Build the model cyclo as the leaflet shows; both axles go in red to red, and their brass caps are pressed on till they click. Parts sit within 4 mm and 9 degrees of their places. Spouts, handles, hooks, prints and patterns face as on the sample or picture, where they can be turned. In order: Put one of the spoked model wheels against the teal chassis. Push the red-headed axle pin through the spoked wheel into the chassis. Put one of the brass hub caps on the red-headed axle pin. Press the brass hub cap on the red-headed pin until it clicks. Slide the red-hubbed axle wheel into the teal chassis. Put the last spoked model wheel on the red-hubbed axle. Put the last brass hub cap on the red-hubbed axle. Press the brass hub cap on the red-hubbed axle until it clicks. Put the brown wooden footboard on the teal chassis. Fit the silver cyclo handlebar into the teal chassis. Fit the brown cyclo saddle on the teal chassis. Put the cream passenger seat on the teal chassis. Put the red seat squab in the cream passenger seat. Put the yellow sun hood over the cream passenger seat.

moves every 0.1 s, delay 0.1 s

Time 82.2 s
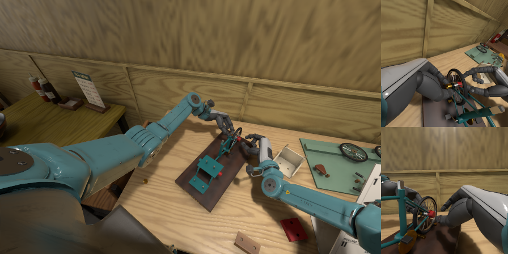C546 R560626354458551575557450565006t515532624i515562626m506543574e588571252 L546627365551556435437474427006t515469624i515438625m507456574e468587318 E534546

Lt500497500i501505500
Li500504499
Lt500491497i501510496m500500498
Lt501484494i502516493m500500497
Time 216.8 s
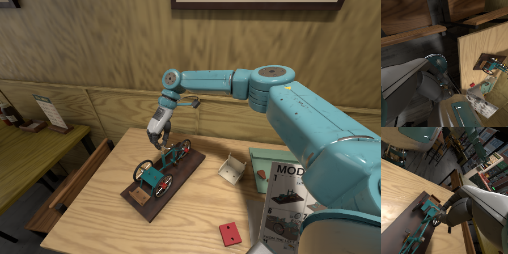C539 R476599350499600499440498420001t516536624i516558625m506545563e549540338 L378585243595500532500400500009t515470624i515436626m506457574e381547175 E464539

R500506500
R500505500
R501505500
R501505500
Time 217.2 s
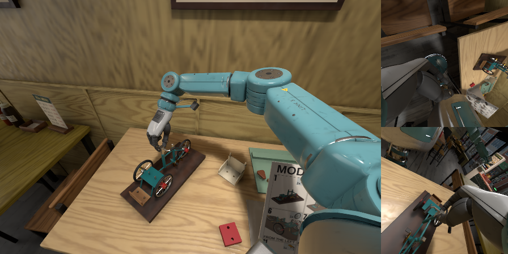C539 R476601350499600499440499420001t516536624i516558625m506545563e548542338 L378585243595500532500400500009t515470624i515436626m506457574e381547175 E464539

Re500497500
R500502500
hold
hold
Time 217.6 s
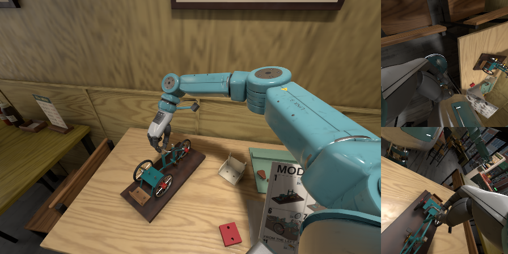C539 R476602350499600499440499420001t516536624i516558625m506545563e548541338 L378585243595500532500400500009t515470624i515436626m506457574e381547175 E464539

Rt502517494i503483493
Rt501506498i501494498
Rt500499500i500501500
Rt500499500
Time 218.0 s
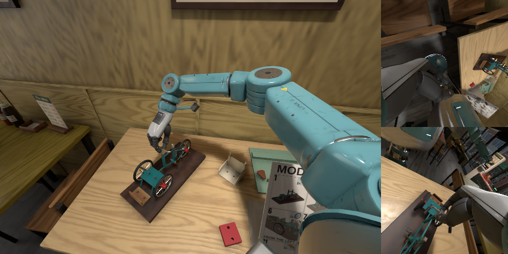C539 R476602350499600499440499420001t516535624i516558625m506545563e548541338 L378585243595500532500400500009t515470624i515436626m506457574e381547175 E464539

Rt500498500i499501500
Rt500498500i499502500
Rt500497500
Ri500502500
